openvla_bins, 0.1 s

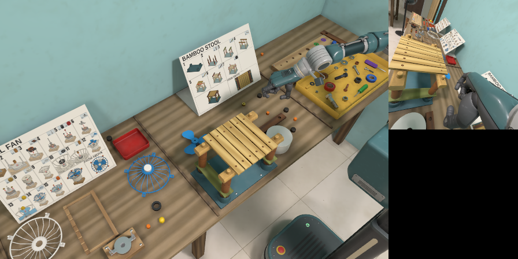R 313 -121 1250, -15 66 74, -99 -7 -14, 26, tips 17 19 106, 17 76 108, 6 43 74, -10 40 66, -22 39 60. Base. Camera 1181, 0 -61 -80

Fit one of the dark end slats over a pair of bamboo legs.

134 123 135 128 138 137 68 128 128 128 128 128 128 128 128 128 128 128 128 128 128 128 128 128 128
